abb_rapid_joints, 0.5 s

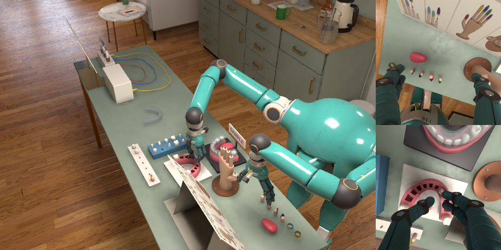R joints 37 114 -17 114 108 -76 -67, 400 -434 910, 0 -1 -100, -6 100 -1, 14, tips 0 -16 146, 12 15 146, -12 14 146. L joints 124 28 -68 88 -79 98 -1, 431 -86 989, 0 0 -100, 0 -100 0, 126, tips 0 75 145, 12 -74 147, -12 -74 147. Torso joints 401. Base. Camera 1205 396 2039, -53 -57 -63, -71 70 -4
T_ROB_R: MoveAbsJ [36.6,114.0,-17.4,113.8,108.2,-76.4,-67.2], vmax, fine, tool0;
T_ROB_R: g_MoveTo 13.5;
T_ROB_R: Set_thumb [0.0,-16.0,145.7];
T_ROB_R: Set_index [11.5,14.9,146.4];
T_ROB_R: Set_middle [-11.5,14.5,146.4];
T_ROB_L: MoveAbsJ [124.3,27.6,-68.0,88.0,-78.9,98.2,-1.0], vmax, fine, tool0;
T_ROB_L: g_MoveTo 126.1;
T_ROB_L: Set_thumb [0.0,75.1,145.4];
T_ROB_L: Set_index [11.5,-74.0,146.6];
T_ROB_L: Set_middle [-11.5,-74.0,146.6];
Set_torso [400.6];
Set_base [0.0,0.0,0.0];

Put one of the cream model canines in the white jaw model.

T_ROB_R: MoveAbsJ [38.0,118.3,-28.8,92.8,116.4,-75.2,-94.5], vmax, fine, tool0;
T_ROB_R: g_MoveTo 15.3;
T_ROB_R: Set_index [11.5,14.8,146.3];
T_ROB_R: Set_middle [-11.5,15.3,146.3];
